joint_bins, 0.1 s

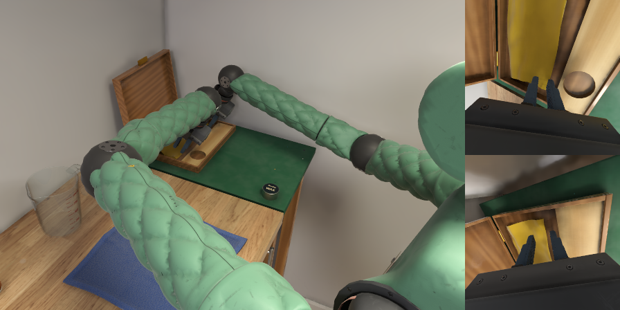R joints 58 32 -43 67 56 -77 83, 1052 -337 948, 38 19 -91, -81 -40 -42, 30. L joints 85 1 -98 62 63 -80 3, 967 -170 951, 38 19 -90, -81 -40 -43, 18. Torso joints 739. Base. Camera 15 464 1719, 61 -55 -57, -64 -77 6

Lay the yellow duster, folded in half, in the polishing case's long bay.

130 130 128 131 129 126 126 81 129 129 130 133 131 123 136 67 129 128 128 128
